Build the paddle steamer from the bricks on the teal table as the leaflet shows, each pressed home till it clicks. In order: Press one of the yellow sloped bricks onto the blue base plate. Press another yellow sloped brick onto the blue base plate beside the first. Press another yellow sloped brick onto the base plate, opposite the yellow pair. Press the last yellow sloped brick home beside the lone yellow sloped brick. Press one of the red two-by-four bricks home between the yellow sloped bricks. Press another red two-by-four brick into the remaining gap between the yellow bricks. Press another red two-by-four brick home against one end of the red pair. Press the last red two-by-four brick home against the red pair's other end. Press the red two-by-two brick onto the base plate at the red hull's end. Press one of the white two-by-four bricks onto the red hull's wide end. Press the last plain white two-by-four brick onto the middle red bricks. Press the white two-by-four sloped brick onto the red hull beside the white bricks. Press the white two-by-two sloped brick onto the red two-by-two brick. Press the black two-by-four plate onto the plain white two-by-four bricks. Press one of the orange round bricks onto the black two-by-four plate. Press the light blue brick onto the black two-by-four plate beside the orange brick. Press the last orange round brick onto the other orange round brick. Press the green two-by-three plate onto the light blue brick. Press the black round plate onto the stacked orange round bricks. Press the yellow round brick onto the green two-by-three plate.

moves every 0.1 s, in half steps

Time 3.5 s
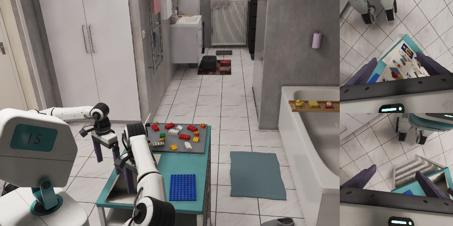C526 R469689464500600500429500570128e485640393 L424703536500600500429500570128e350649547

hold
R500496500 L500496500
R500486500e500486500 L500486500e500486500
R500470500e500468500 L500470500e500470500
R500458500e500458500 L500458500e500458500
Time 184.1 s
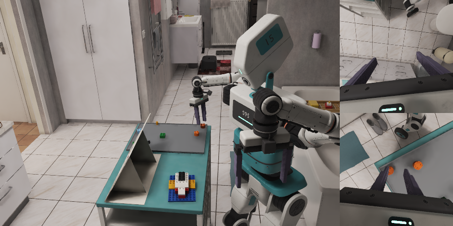C526 R538741701509599490429499430048e607668700 L561657442500600500599500511128e627624456

R511514532e506484498
R505514518502502500500e500492500
Re500496500
R500502502
hold
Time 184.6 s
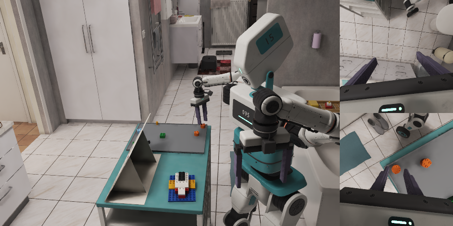C526 R540743706509599491428500431048e607666700 L561658442500600500599500511128e627624456

hold
R502514498
R502526498
R500530500e492494504
R498528500500500500460e490480506
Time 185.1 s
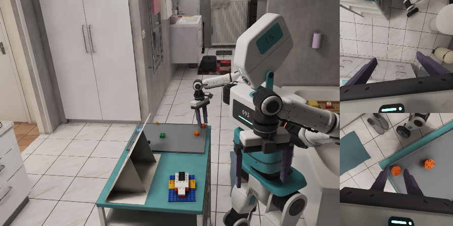C526 R540748706509599491428500431048e607666700 L562658442500600500599500511128e627624456

R500520500500500500460e492480504
R500510500500500500460e492482504
R500502500500500500460e496488502
R500500500500500502490
R500500500500500502490
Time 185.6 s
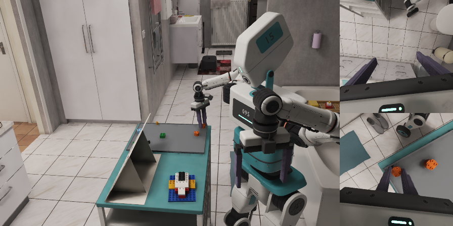C526 R540751706509599491428500431031e605662701 L561658442500600500599500511128e627623456

R500500500500500500490
hold
hold
hold
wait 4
R498488496
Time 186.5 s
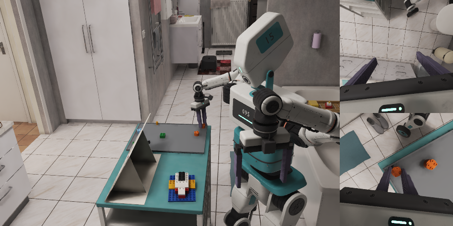C526 R540750706509599491428500431031e605662701 L561658442500600500599500511128e627624456

R498478492e498474500
R495470478e496458500
R489468462
R484470441
R481474425
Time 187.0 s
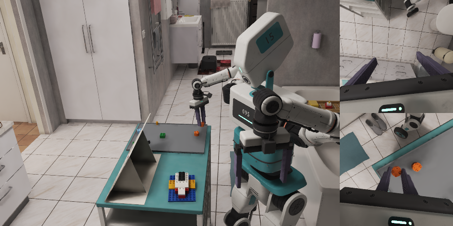C526 R537742696509599491427500431031e604655701 L561658442500600500599500511128e627624456

R477480413
R473486405e465506515
R474490403e457512518
R474492403e441510518
R474494401e429508519
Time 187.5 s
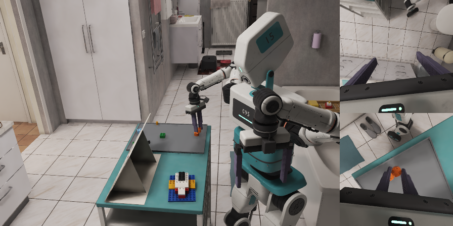C526 R530739670509599491428501431031e593655705 L562658442500600500599500511128e627623456

R474494401e419516517
R474492403
R474494403
R474492403
R474492403
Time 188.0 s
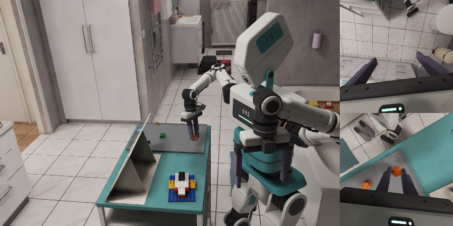C526 R523737645509599491428501431031e565659708 L561658442500600500599500511128e627624456

R474494401498502500500
R474494401
R474494403
R474492403
R474492401
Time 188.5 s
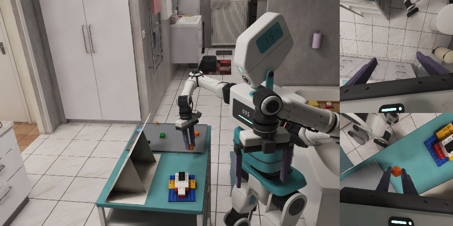C526 R515735616509599491427501432031e531665697 L561658442500600500599500511128e627624456

R472492401e401510422
R472494403e411502413
R474494403e423504411
R476494403
R474496403
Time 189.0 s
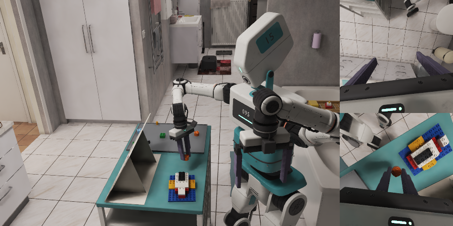C526 R508733589510599491427501432031e507667673 L561658442500600500599500511128e627624456

R475498411
R479502423
R484506441
R488508456
R491510472500502502500
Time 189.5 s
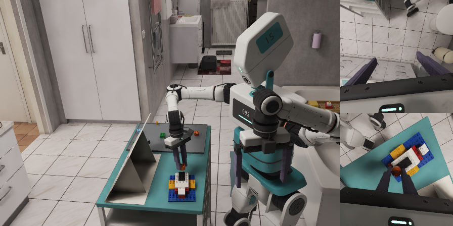C526 R503734572509599491427500432031e498668654 L561658442500600500599500511128e627624456

R495510484
R498508492
R498506496
R500504498
hold
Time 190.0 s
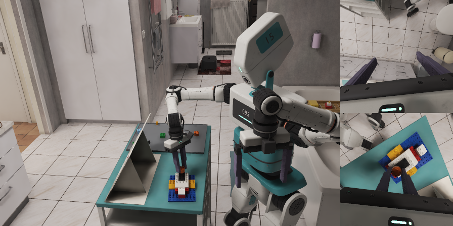C526 R502736570508599491426500432031e497669652 L561658442500600500599500511128e627624456

hold
hold
R500506498
R498510498500498500500
R498510498
R500508500
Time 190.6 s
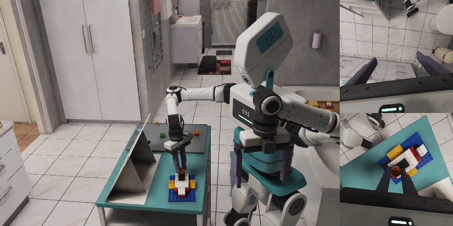C526 R502738570509599491427500432031e497670651 L561658442500600500599500511128e627624456

R500510500
R500510500
R500512500
R500516500
R500520500
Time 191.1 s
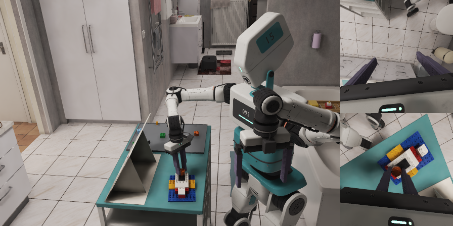C526 R502740570508599491427500432031e498671651 L562657442500600500599500511128e627624456

R500520500
hold
hold
R500510500500500500500
R500502500500500500511
hold
